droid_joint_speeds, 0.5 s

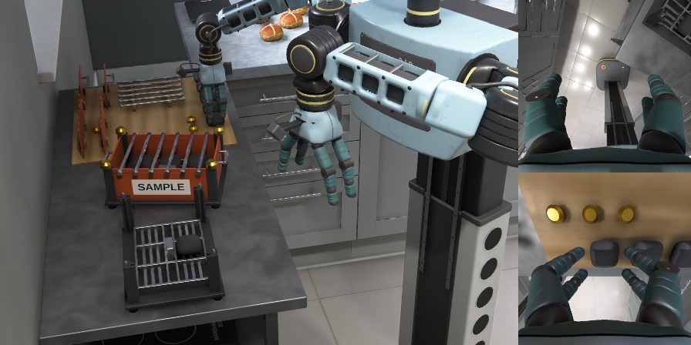R joints 85 131 -106 100 -90 70 -98, 136 -638 59, 0 0 -100, -41 -91 0, 52, tips 19 -34 131, 19 34 131, -19 34 131, -19 -34 131. L joints 111 40 -88 111 -69 98 -17, 397 108 296, 0 0 -100, 0 -100 0, 112, tips 19 66 131, 19 -66 131, -19 -66 131, -19 66 131. Torso joints 791. Base. Camera 1084 951 960, -48 -71 -51, -81 58 -4

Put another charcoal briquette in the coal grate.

[0.01, -0.06, -0.13, -0.05, -0.01, -0.12, 0.01, 0.53, 0.000, 0.000, 0.000, 0.000, 0.000, 0.000, 0.000, 0.000, 0.000, 0.000, 0.000, 0.000, 0.00, 0.00, 0.00, 0.00, 0.00, 0.00, 0.00, 0.00, 0.000, 0.000, 0.000, 0.000, 0.000, 0.000, 0.000, 0.000, 0.000, 0.000, 0.000, 0.000, 0.000, 0.000, 0.000, 0.000]
